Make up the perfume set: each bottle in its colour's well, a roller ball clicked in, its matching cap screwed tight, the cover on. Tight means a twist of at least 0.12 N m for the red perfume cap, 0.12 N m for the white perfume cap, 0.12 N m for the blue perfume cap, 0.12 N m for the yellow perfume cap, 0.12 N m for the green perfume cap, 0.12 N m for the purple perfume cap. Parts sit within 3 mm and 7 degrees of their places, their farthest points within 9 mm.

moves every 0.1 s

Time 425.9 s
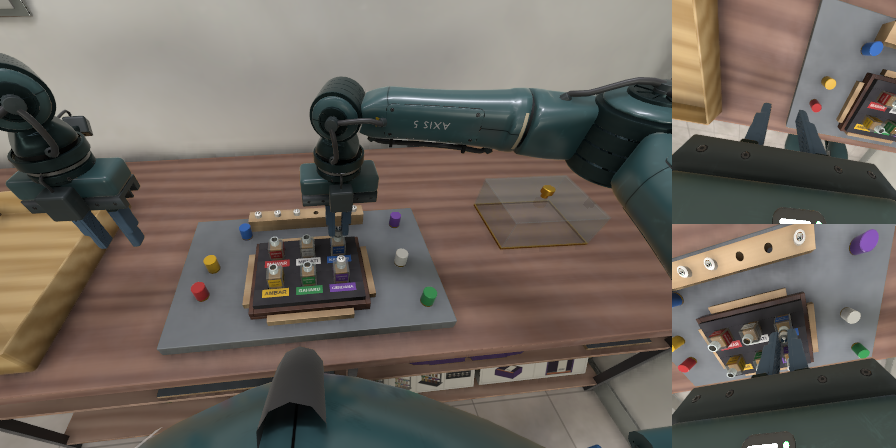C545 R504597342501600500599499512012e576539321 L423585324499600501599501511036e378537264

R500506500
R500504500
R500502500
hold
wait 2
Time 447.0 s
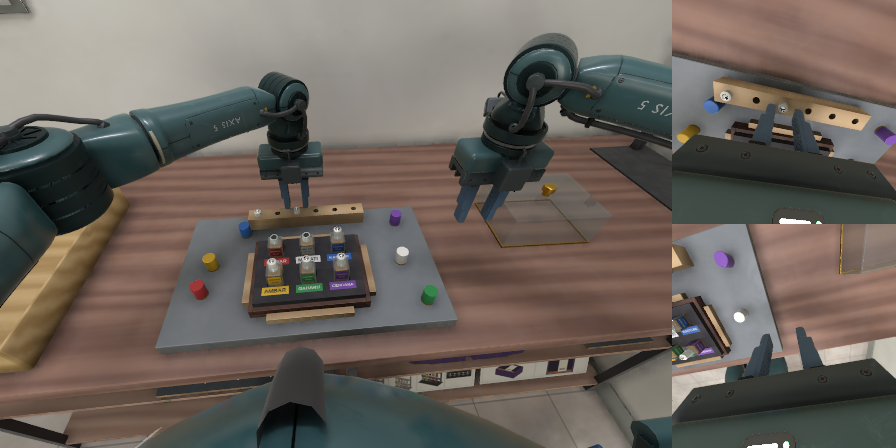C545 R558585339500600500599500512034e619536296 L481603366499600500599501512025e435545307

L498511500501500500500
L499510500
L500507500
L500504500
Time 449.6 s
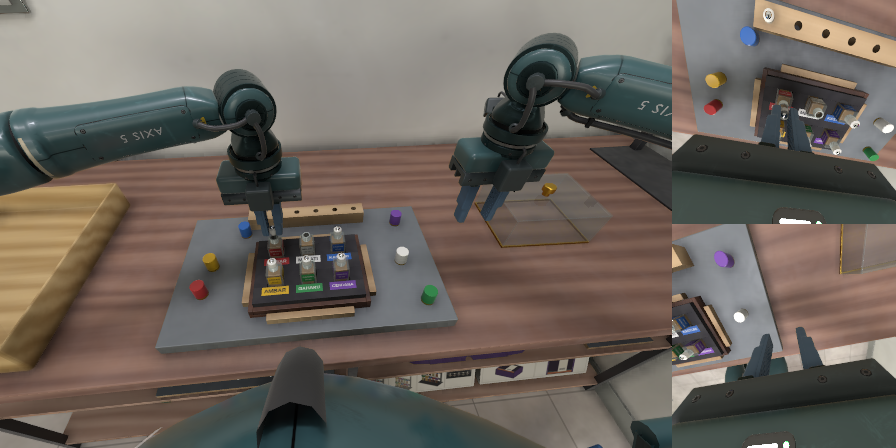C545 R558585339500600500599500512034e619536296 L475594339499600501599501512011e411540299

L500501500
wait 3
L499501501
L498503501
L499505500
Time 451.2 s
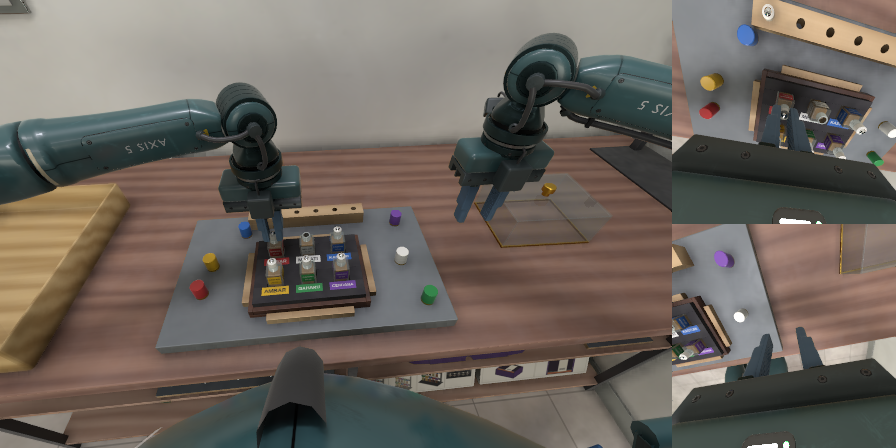C545 R558584339500600500599500512034e619536296 L475597339499600501599501512011e411542299

L500509500
L500512500
L499514500499500500500
L499517500
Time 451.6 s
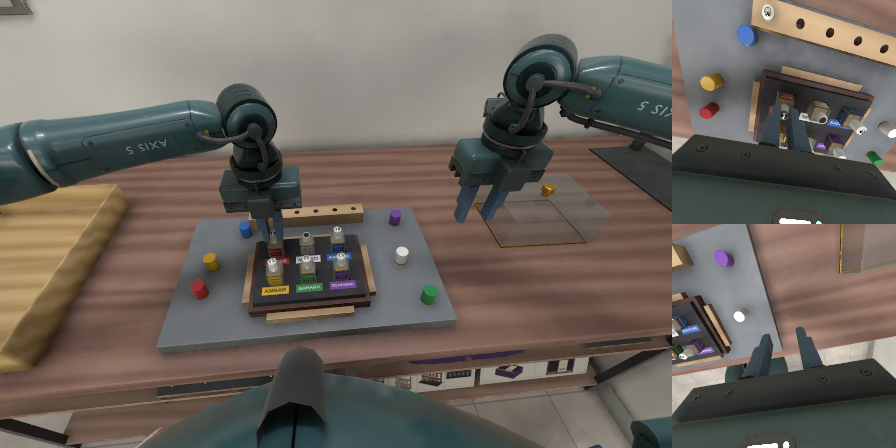C545 R558585340500600500599500512034e619536297 L475597339499600502599500512011e411542300

L499519500
L500501501500500500500
L500501501499500500500
hold
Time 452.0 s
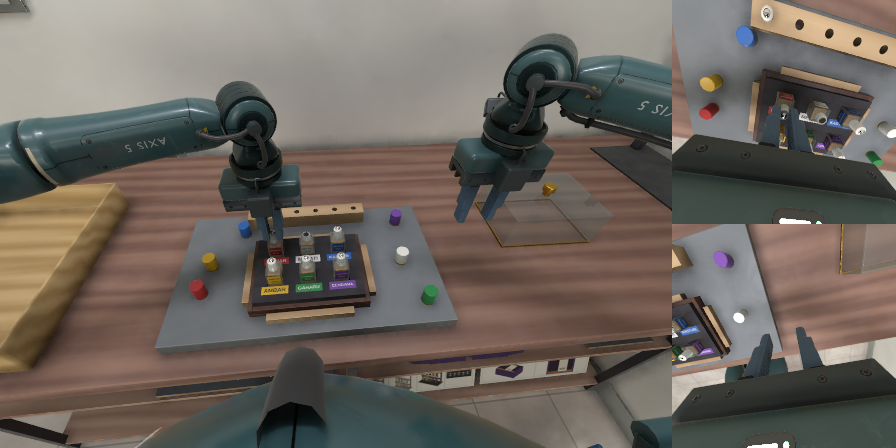C545 R555580337500600500599500510034e615532292 L471593338500600501599500510011e407538299

hold
hold
hold
L499501499500500500514
hold
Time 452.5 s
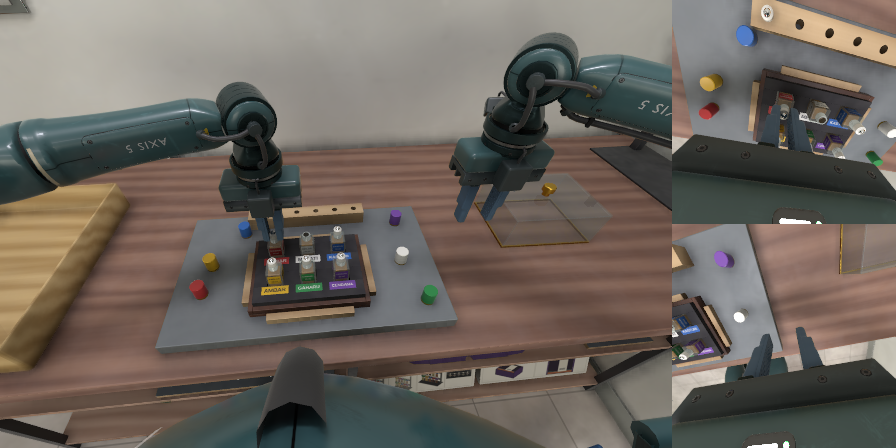C545 R555580337500600500599500510034e615532293 L471593338500600501599500510016e407538300

hold
L499501500499500501500
L500499500
L500489501
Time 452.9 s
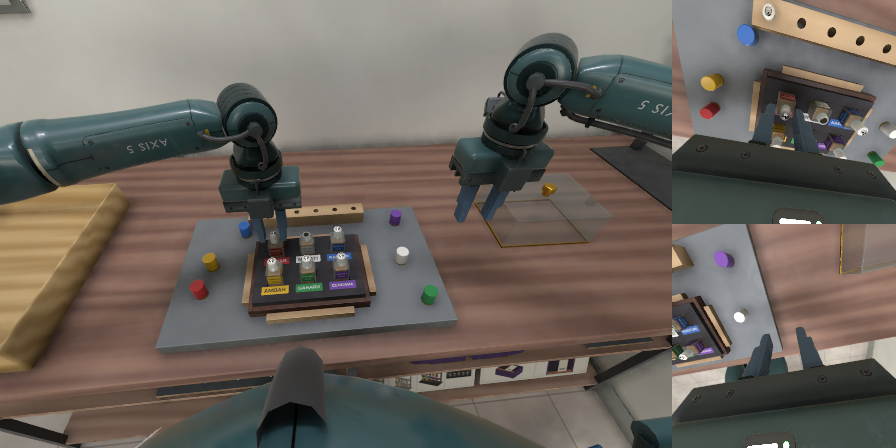C545 R555580337500600500599500510034e615532293 L471593338499600500599501510025e407538300

L499478503
L494473513
L487476524
L481485537
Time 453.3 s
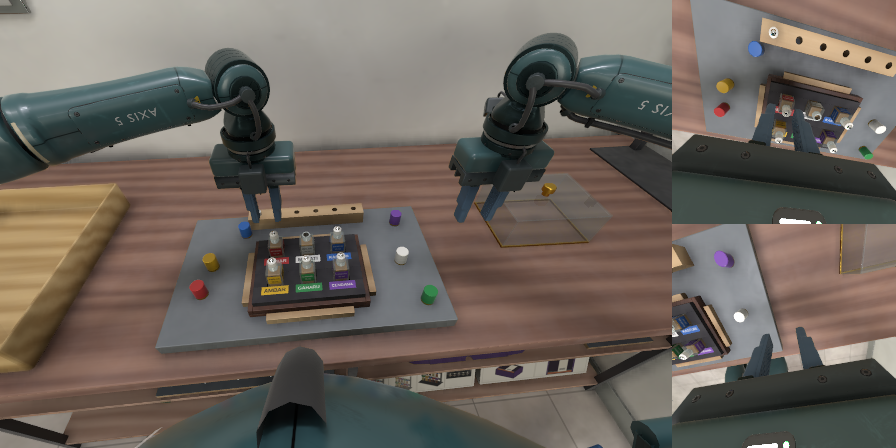C545 R558584339500600500599500512034e619536296 L473589342499600500599501512025e412538300

L477495543
L478507542
L481518536
L487527525
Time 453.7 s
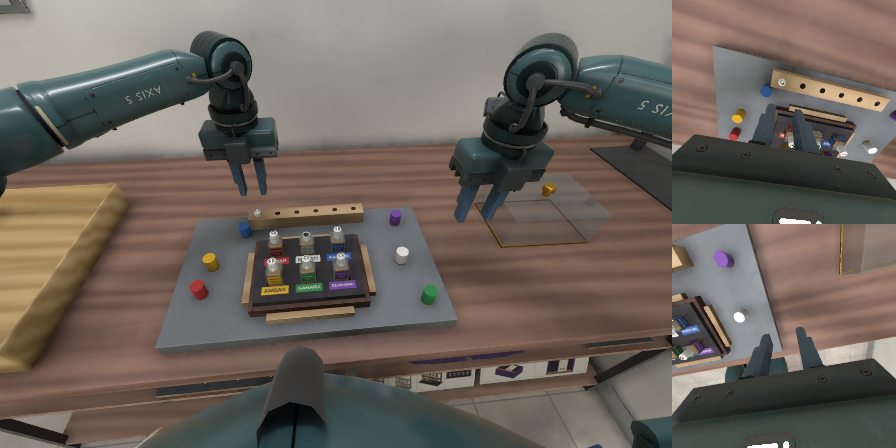C545 R558584339500600500599500512034e619536296 L463589360499600500599501512025e416539302

L492532514
L498531505
L500525501
L500515500
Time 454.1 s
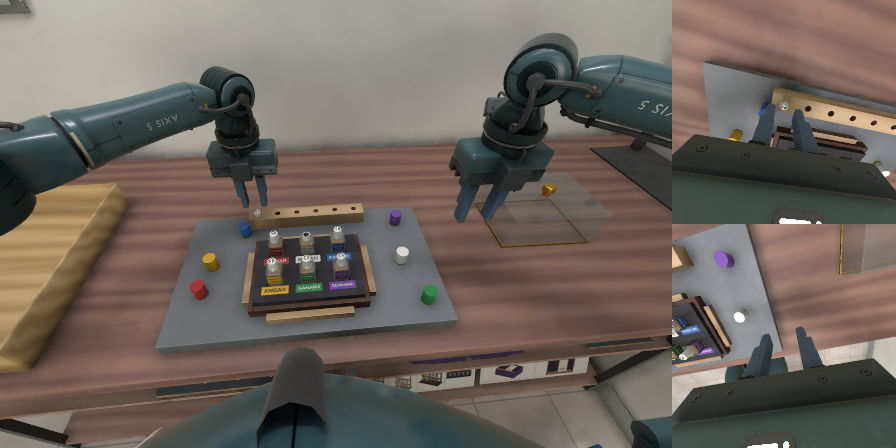C545 R558584339500600500599500512034e619536296 L461601363499600500599501512025e418544302

hold
hold
hold
L499505500
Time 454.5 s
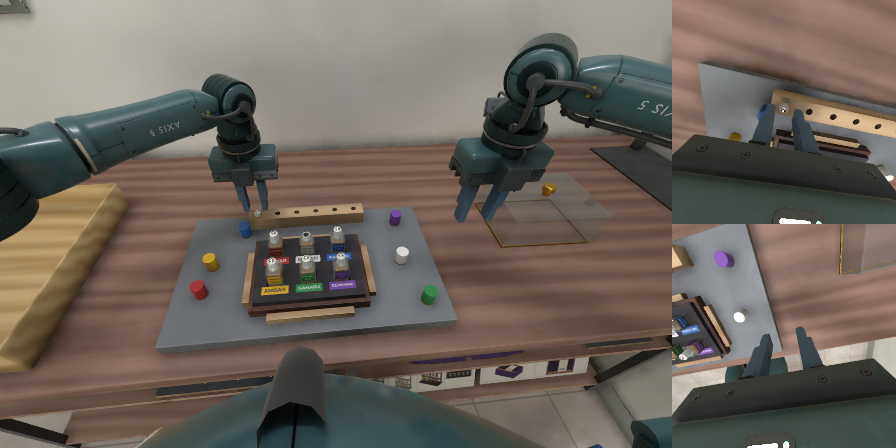C545 R558585339500600500599500512034e619536296 L460603363499600500599501512025e418545302

L499510500
L499512500
L500510500
hold
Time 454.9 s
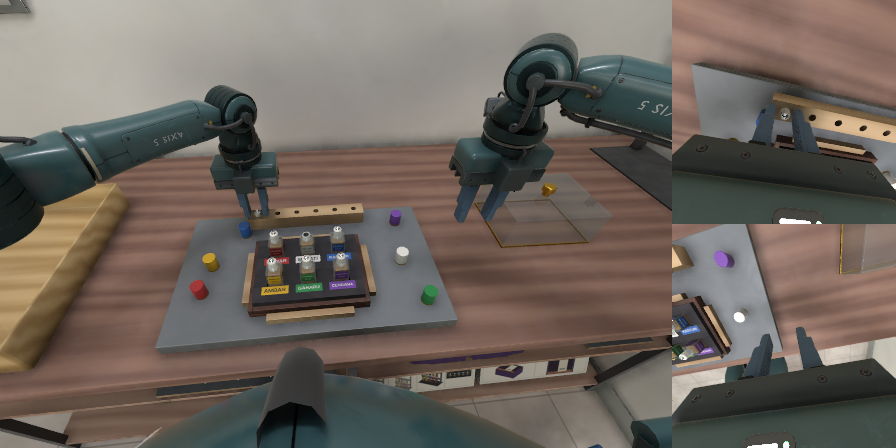C545 R558585339500600500599500512034e619536296 L460607363499600500599501512025e418547302

hold
hold
L500500500500500500475
hold
hold
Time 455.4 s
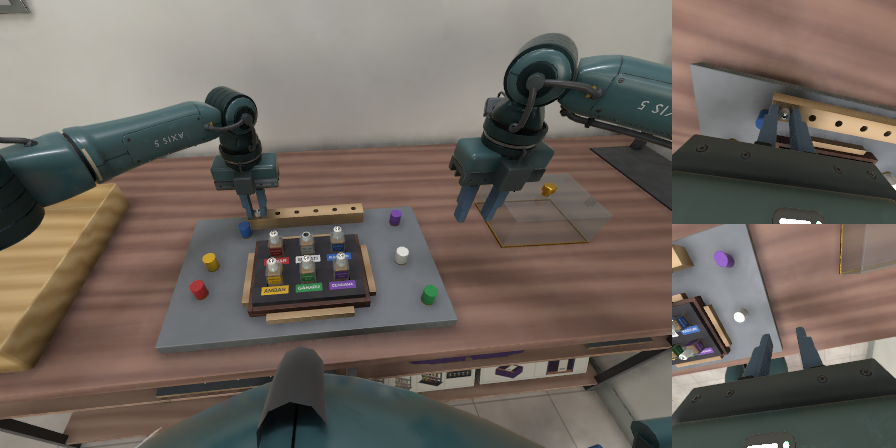C545 R558585339500600500599500512034e619536296 L460607363499600500599501512017e418547302

hold
hold
hold
L500494500
L500483499
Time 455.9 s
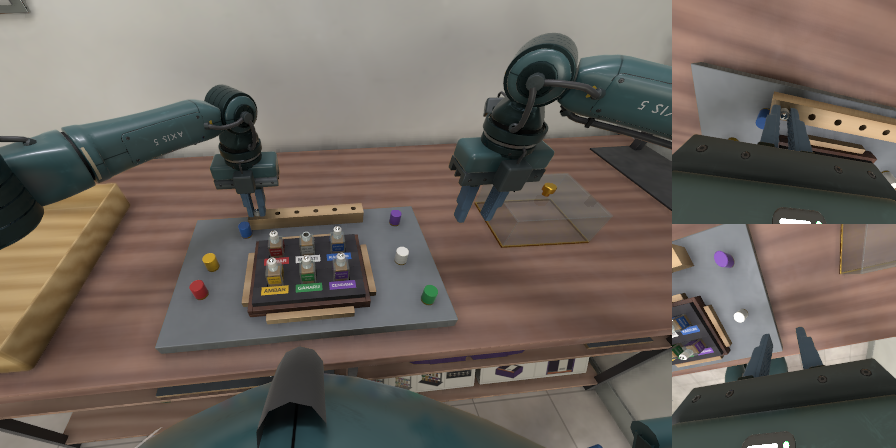C545 R558585339500600500599500512034e619536296 L460606363499600500599501512012e418547302

L504471496
L511465490
L522469482
L532478473
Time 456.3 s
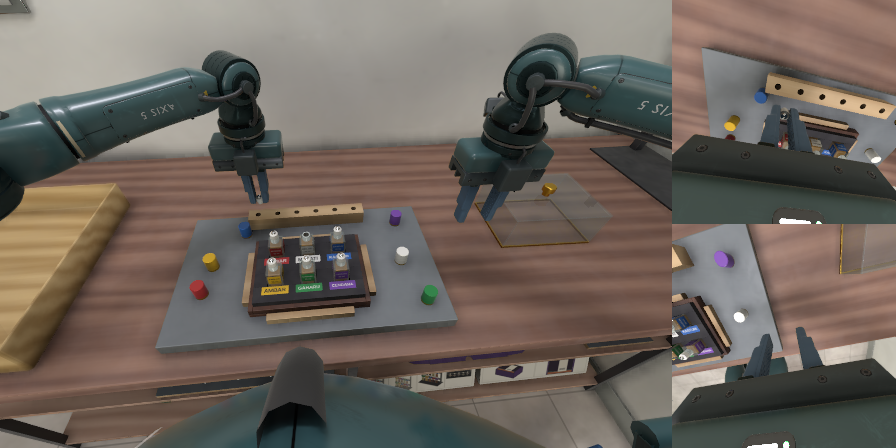C545 R558585339500600500599500512034e619536296 L467593358499600501599501512012e417541302

L537489468
L537497467
L534500470
L530501474
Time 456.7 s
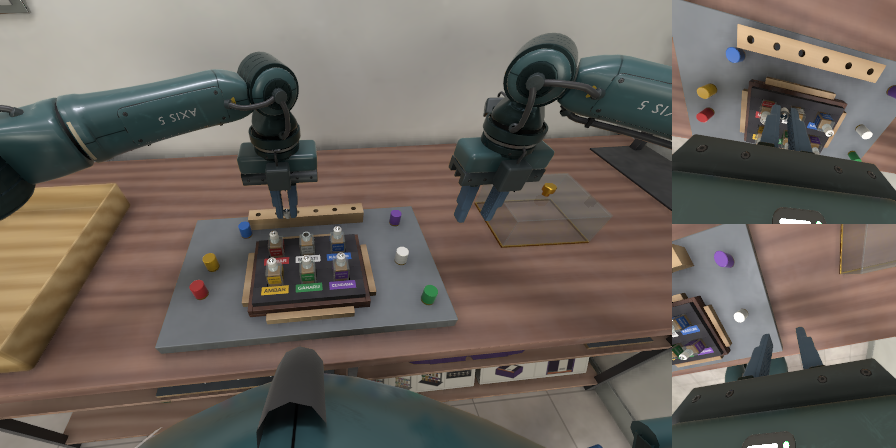C545 R558585339500600500599500512034e619536296 L480591347498600501599501512012e420540303

L524504479500500499500
L518507485
L511507490
hold
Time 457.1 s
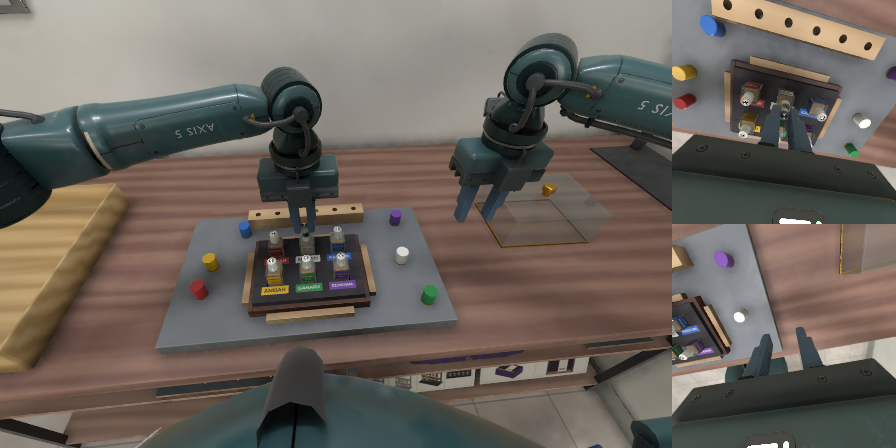C545 R558585339500600500599500512034e619536296 L488594340499600501599501512012e423541304

hold
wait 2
L500501500
L500502501
L500503502
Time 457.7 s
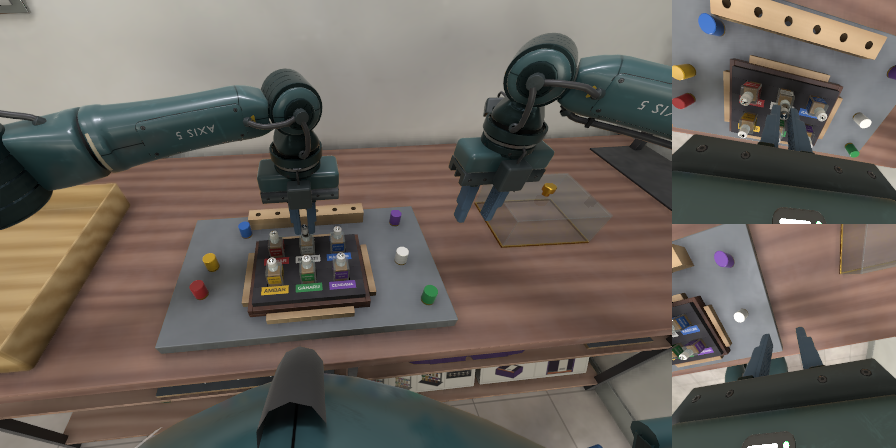C545 R558585339500600500599500512034e619536296 L488594340499600501599501512012e423541304

L500504501
L500505500
L500506500
L500506500
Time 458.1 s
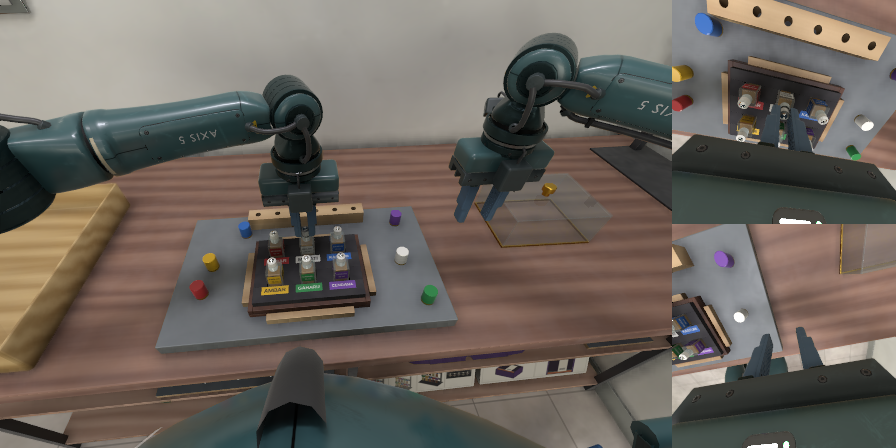C545 R558585339500600500599500512034e619536296 L488596340499600501599501512012e423542304

L500504500
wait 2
L500502500
L500504500
L500506500
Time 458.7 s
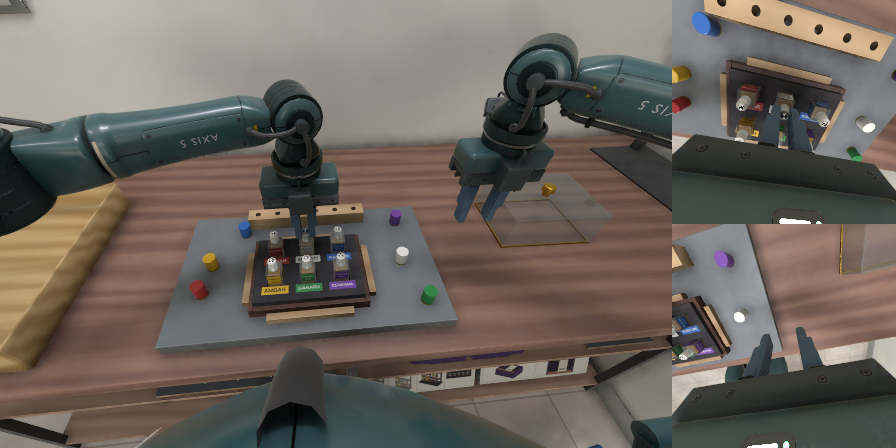C545 R558584339500600500599500512034e619536296 L488597341499600501599500512012e423543304

L500509500
L500510500
L500513500
R500501501 L500515500
